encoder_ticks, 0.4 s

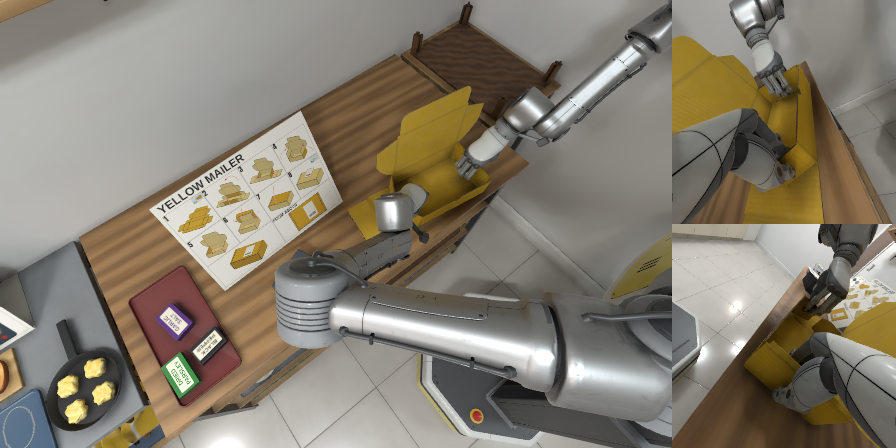R joints 67 54 -116 108 36 -9 17, 512 -150 26, 10 -4 -99, 7 100 -4, 9, tips 17 43 134, 24 68 135, 7 68 135, -11 66 131. L joints 63 53 -110 108 9 -13 52, 513 101 48, 8 -3 -100, -29 95 -6, 0, tips 17 -41 134, 25 -54 136, 5 -54 134, -12 -52 132. Torso joints 838. Base. Camera 258 496 916, 37 -22 -90, -59 -80 -5
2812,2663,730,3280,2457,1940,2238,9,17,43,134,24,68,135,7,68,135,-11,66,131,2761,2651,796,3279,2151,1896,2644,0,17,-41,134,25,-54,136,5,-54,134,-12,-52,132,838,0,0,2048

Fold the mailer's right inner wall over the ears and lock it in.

2815,2661,726,3277,2460,1943,2237,7,17,43,134,24,68,135,7,67,135,-11,66,131,2757,2646,796,3268,2153,1900,2642,0,21,-72,119,19,-33,125,6,-48,131,-11,-46,129,837,0,0,2048
